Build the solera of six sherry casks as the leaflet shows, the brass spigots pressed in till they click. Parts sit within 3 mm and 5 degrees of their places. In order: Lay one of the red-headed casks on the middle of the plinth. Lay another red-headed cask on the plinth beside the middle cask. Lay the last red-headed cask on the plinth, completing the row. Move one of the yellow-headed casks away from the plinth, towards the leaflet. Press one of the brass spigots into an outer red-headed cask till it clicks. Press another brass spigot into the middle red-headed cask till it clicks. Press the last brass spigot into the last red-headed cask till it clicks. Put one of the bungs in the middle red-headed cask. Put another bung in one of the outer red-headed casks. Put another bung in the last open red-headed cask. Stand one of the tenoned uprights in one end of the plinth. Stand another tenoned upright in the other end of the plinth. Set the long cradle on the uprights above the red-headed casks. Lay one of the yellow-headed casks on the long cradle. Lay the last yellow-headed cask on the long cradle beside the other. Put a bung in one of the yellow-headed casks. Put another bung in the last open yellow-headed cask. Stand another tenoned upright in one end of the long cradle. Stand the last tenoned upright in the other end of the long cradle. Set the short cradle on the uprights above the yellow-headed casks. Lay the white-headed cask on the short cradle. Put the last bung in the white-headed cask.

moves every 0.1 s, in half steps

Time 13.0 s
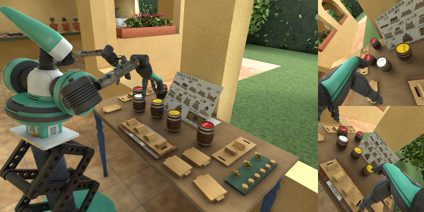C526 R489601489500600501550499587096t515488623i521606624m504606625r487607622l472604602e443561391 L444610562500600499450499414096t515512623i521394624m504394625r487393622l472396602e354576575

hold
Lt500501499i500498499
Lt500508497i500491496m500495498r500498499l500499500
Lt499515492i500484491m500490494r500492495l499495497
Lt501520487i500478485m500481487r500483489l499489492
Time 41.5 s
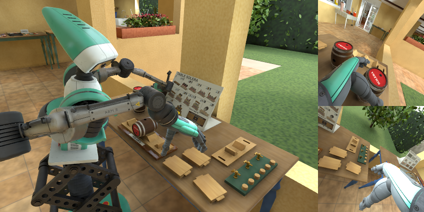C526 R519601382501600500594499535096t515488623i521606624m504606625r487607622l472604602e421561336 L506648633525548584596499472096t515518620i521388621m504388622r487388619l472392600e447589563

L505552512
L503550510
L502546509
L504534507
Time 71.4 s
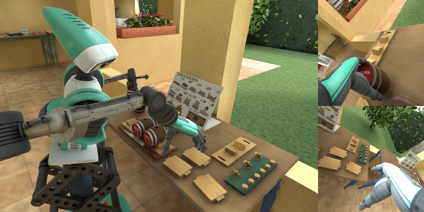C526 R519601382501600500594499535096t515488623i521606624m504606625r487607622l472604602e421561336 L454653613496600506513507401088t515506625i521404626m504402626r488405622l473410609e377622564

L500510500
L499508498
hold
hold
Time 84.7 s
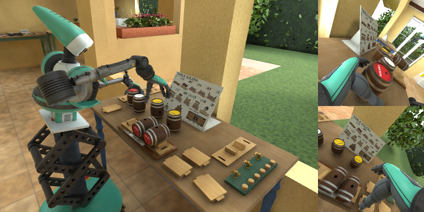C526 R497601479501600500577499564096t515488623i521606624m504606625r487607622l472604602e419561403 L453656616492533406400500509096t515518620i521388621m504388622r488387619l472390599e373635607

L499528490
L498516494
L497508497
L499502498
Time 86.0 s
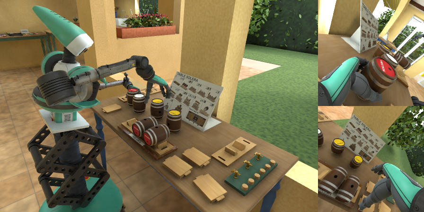C526 R497601479501600500577499564096t515488623i521606624m504606625r487607622l472604602e419561403 L453661614492534406400500509092t515509623i521402625m504403625r488405621l473404607e373636606

Lt501478503i500513502m500503500r500503501
Lt502455501i499522502m500504500r500496500
Lt501457500i499523501m501511500r500507500
Lt501457500i499529499m501518498l500501500
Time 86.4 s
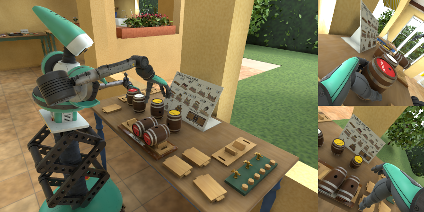C526 R497601479501600500577499564096t515488623i521606624m504606625r487607622l472604602e419561403 L452661614492534406400500509088t515506624i521403626m504403625r488404621l472405607e373636606

Lt502455500i500531498r500509501l500505502
Lr500509501
Lt502452500m500515499
Li499527499r500507500
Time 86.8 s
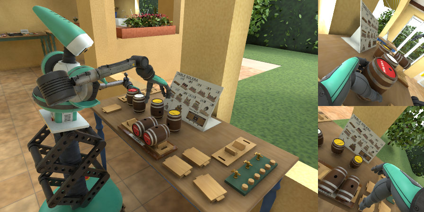C526 R497601479501600500577499564096t515488623i521606624m504606625r487607622l472604602e419561403 L452661614492534406400500509088t515508624i521405625m504405625r487407622l472410609e373636606

hold
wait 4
L498496501
L498490501
L498480501
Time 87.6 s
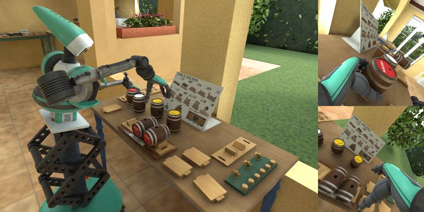C526 R497601479501600500577499564096t515488623i521606624m504606625r487607622l472604602e419561403 L452660614492534406400500509088t515508624i521405625m503405625r487407622l472410609e372636606

L500472500
L500464500t501452500i500528499r501507500
L500458500
L500460500
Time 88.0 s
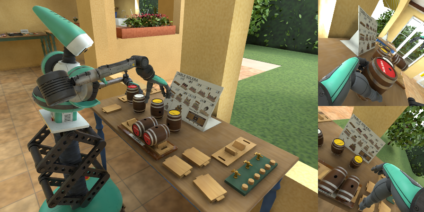C526 R497601479501600500577499564096t515488623i521606624m504606625r487607622l472604602e419561403 L452653614492534406400500509088t515508624i521405625m503405625r487407621l472410609e371636607

L500470500
L500482500
L500490500
hold
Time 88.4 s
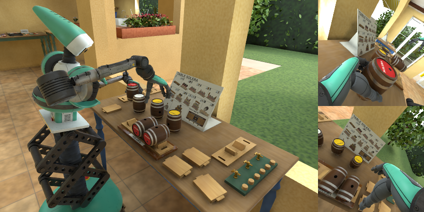C526 R497601479501600500577499564096t515488623i521606624m504606625r487607622l472604602e419561403 L452650614492534406400500509088t515508624i521405625m503405625r487407621l472410609e371636607

hold
hold
L507484502t500453500
L518468503
L531442503505500496500
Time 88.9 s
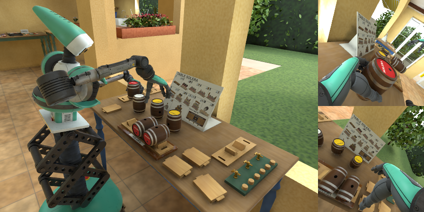C526 R497601479501600500577499564096t515488623i521606624m504606625r487607622l472604602e419561403 L455646615492534406400501509088t514508624i521405625m503405625r487406621l472410609e372635608

L537424497508502494500e523470515
L539406488514502488500
L540402476520504486500
L537404463524506482500t502453501
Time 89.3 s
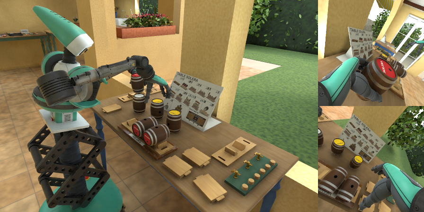C526 R497601479501600500577499564096t515488623i521606624m504606625r487607622l472604602e419561403 L463627612493545411401508512088t514508624i521405625m503405625r487406621l472410609e377629610

L535410455527508480500
L530422446529508478500
L528434440527508477500
L522446437527506477500
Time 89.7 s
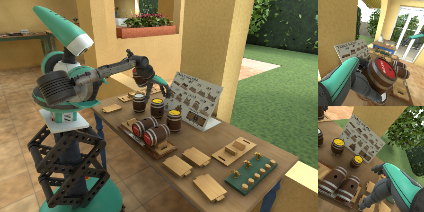C526 R497601479501600500577499564096t515488623i521606624m504606625r487607622l472604602e419561403 L470613601496563423404520521089t514508624i521405625m503405625r487406621l472410609e382626610

L520454433530508477500
L518462432530508477500
L514472430529508478500t503454501m501515500
L513478429529508478500
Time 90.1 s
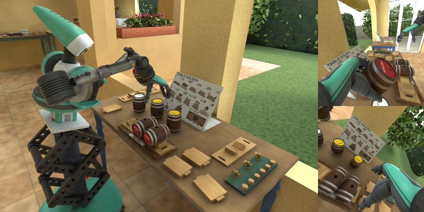C526 R497601479501600500577499564096t515488623i521606624m504606625r487607622l472604602e419561403 L473607587504578438410530532089t515508624i521405625m504405625r488407621l472410609e385625608

L512484427527508477500
L508490425529508475500
L506496424530508477500
L504502421529508478500
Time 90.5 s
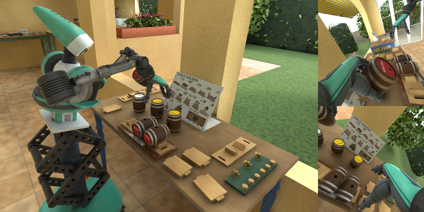C526 R497601479501600500577499564096t515488623i521606624m504606625r487607622l472604602e419561403 L476606572515588456418536544089t516509624i521405625m504405626r488407621l472410609e386627605

L501508418529508478500
L497518416529508478500e495510494
L496524415530508477500e490502506
L492534413529508478500e487506503
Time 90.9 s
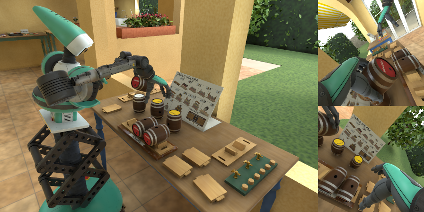C526 R497601479501600500577499564096t515488623i521606624m504606625r487607622l472604602e419561403 L476611555528593474426538556088t517509624i521405625m504405626r488407621l472410609e386629604

L488542408527508477500t499454501i499528499r500507500e492518491
L483552409526508478500
L477562412524508482500
L473568418521506485500
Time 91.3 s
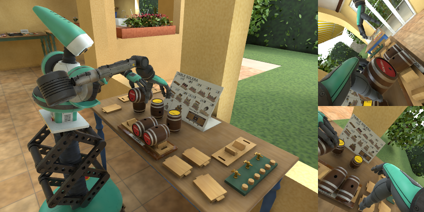C526 R497601479501600500577499564096t515488623i521606624m504606625r487607622l472604602e419561403 L472622537540591490435536567088t517509624i521405625m504406626r487408621l472410609e384634601

L471574425517506486500
L470578437512504490500
L472576448509504492500
L477568464506502495500t497454501r501507500
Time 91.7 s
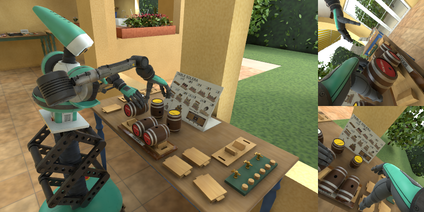C526 R497601479501600500577499564096t515488623i521606624m504606625r487607622l472604602e419561403 L467639525547588497440535572088t517509624i521405625m504406626r487408621l472410609e378642597

L486554478
L494538490
L497526497
L497514500
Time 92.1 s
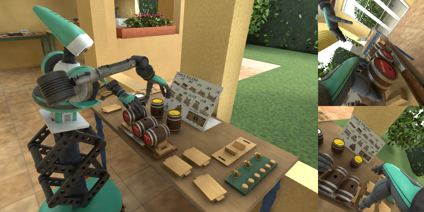C526 R497601479501600500577499564096t515488623i521606624m504606625r487607622l472604602e419561403 L466647522547588497440535572089t516509624i521405625m504405626r488408621l472410609e373645595

L498504501
hold
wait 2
L500500500503500500500
L499504498
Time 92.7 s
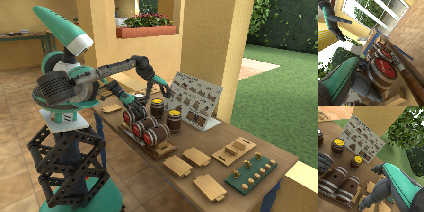C526 R497601479501600500577499564096t515488623i521606624m504606625r487607622l472604602e419561403 L466647523547588497440534572089t516509624i521405625m504405626r488408621l472410609e373645595

L497512497503500500500
L496518498504500499500
L497520500t497455501i500529499
L497518500504500499500
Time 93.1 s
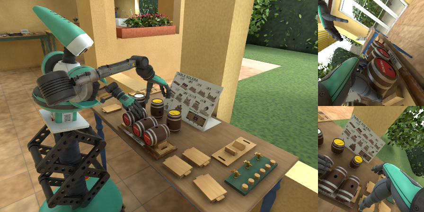C526 R497601479501600500577499564096t515488623i521606624m504606625r487607622l472604602e419561403 L465651522548588500440533573089t515509624i521405625m504405626r488408621l472410609e371646595

L497518500
L499516498502502499500
L499512498
L499508498
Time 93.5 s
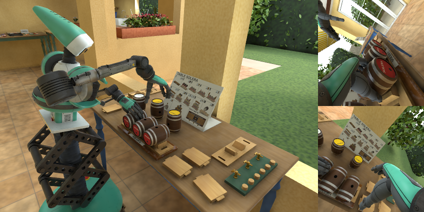C526 R497601479501600500577499564096t515488623i521606624m504606625r487607622l472604602e419561403 L465654522548588501441532574089t515509624i522406625m504405626r488407621l472410609e370647595

hold
L498500501
Lt499456501r501508501
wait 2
L498502501t499478503i499515501m500508500r500504500
Lt499500500i500501500m500501500r500500499
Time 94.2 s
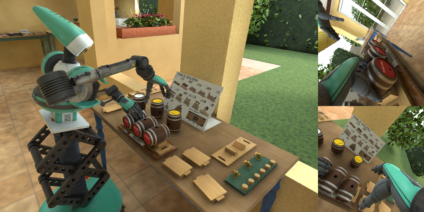C526 R497601479501600501577499564096t515488623i521606624m504606625r487607622l472604602e419561403 L465655522548587500441533574089t515509624i522405625m504405626r488407622l472410609e370647595

L497502503t500501499i500499500m500499500r500499500l500499500
Lr500499500
L497500503
L497500503
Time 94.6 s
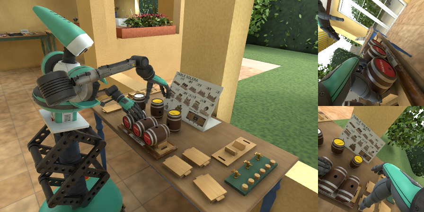C526 R497601479501600501577499564096t515488623i521606624m504606625r487607622l472604602e419561403 L465655523548588500441532574092t515510623i521402625m504403626r488405621l473410609e369647595

hold
hold
L496498501t500498501i501503501
L494494502t500497502m500502500
L491488502t500496502i501504501m501503500r501502500
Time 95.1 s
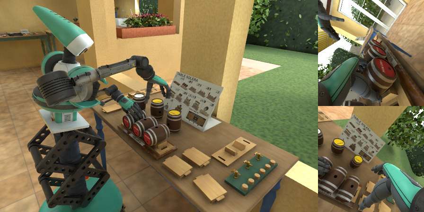C526 R497601479501600501577499564096t515488623i521606624m504606625r487607622l472604602e419561403 L464654523548588500441532574092t514509624i522402625m504402626r488405621l473410609e369647595

L490480503
L484472506502500499500t500496501i500505500
L480464504t500496501m500503500r499500500
L480462504i499505501r499499500
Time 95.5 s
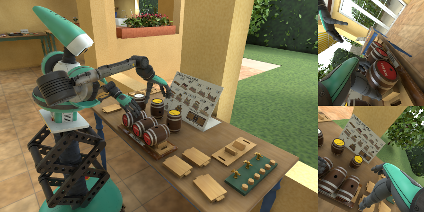C526 R497601479501600501577499564096t515488623i521606624m504606625r487607622l472604602e419561403 L461648524549587501441532574085t514505625i522405625m505405626r488406621l473410609e369646596

L483464504m499499500
L485472504t500501500i499496500m500496500r500497500l500496498
L491482502t500503499i500494500m500492500r500492500l500492497
L496490501t501504499i500493500
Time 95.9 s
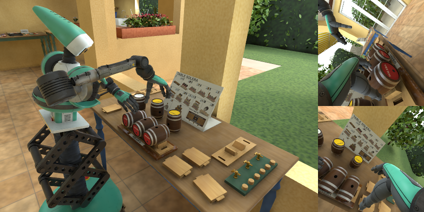C526 R497601479501600500577499564096t515488623i521606624m504606625r487607622l472604602e419561403 L458643524549587501441532574090t514506625i521402626m504400626r488401621l473407608e369645598

Li500494500r500494500l500493497
Ll499493497
Lt500501500
Lt500501500
